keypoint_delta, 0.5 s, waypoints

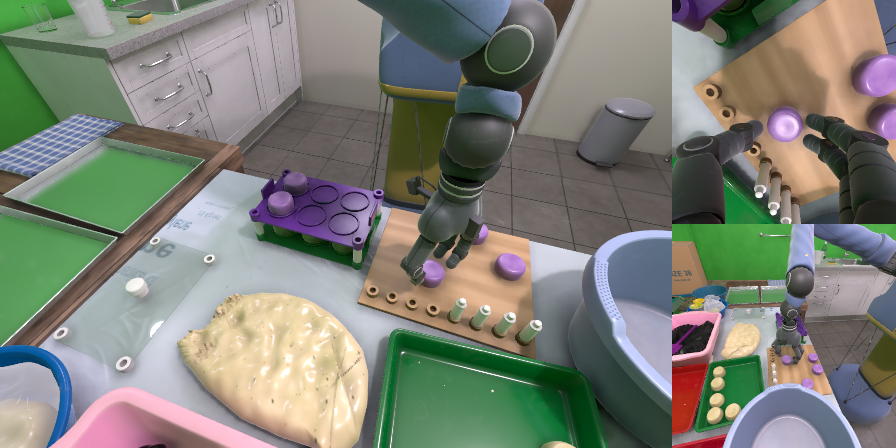R 168 467 340, 0 100 0, 81 0 59, 54, tips 0 -39 177, 15 38 178, -15 37 178. Camera 520, -2 72 69, 100 2 0

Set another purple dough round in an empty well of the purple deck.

R499515500511500507490500492t500508499i500493499m500495500
